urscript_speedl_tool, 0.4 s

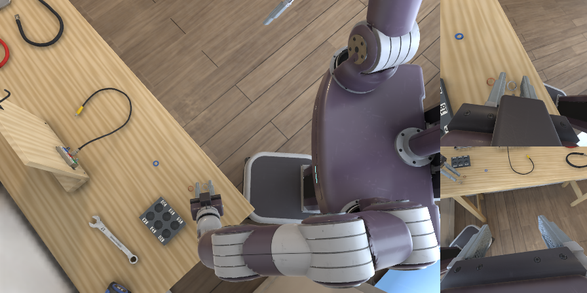R 114 689 580, -61 73 -31, -60 -17 78, 94. L -40 951 92, -12 68 73, 99 0 17, 32. Camera 995, 1 97 23, 100 -1 0

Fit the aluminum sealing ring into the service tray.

speedl(in_tool([0.000, 0.000, 0.000, 0.00, 0.00, 0.00]), a=5) # right
rq_move(0) # right
speedl(in_tool([-0.040, 0.007, 0.045, 0.00, 0.00, 0.00]), a=5) # left
rq_move(168) # left
